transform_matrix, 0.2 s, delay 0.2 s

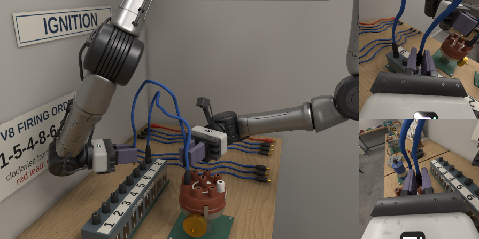R -157 135 199, -91 41 -9, 41 91 0, 14. L -96 303 155, 53 -84 -9, -85 -53 -1, 14. Base. Camera -856 -17 560, 91 22 -35, 24 -97 0
right matrix: -0.079 0.413 -0.907 -0.157 0.035 0.911 0.412 0.135 0.996 0.001 -0.086 0.199; gripper: 0.014
left matrix: 0.044 -0.848 0.527 -0.096 -0.081 -0.529 -0.845 0.303 0.996 -0.006 -0.092 0.155; gripper: 0.014
base: 0.000 0.000 0.000

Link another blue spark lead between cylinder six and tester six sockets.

right matrix: -0.079 0.413 -0.907 -0.160 0.035 0.911 0.412 0.136 0.996 0.001 -0.086 0.197; gripper: 0.000
left matrix: 0.046 -0.862 0.505 -0.094 -0.076 -0.507 -0.859 0.300 0.996 0.001 -0.089 0.153; gripper: 0.000
